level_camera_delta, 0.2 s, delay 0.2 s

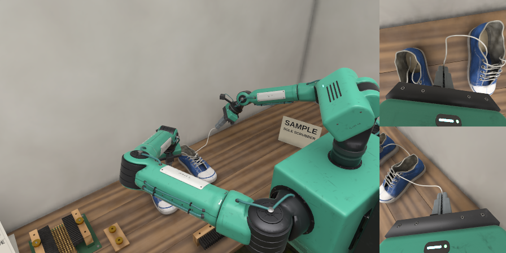R 115 946 1296, -63 78 -1, -3 -1 100, 2. L -130 979 1044, -6 98 18, 96 0 29, 2. Base. Camera 1073, -2 59 81, 100 3 0

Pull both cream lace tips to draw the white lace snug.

R500500500500500500498 L542554467495477498498 B500500500
